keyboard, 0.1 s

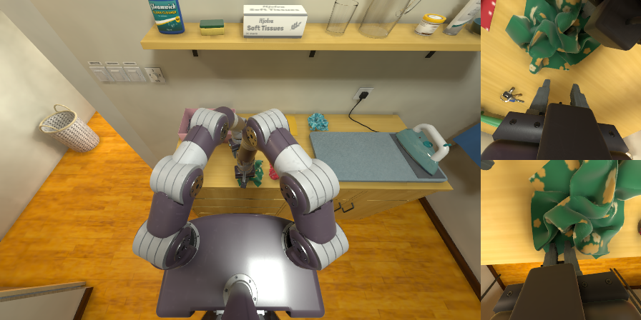R 21 779 371, 0 100 1, 99 0 11, 16. L -8 726 506, 0 100 0, -89 0 -45, 42. Base. Head 0 57. Camera 1673, 0 84 54, 100 0 0

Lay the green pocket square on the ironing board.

R> a2 r2 s1 q1 x1
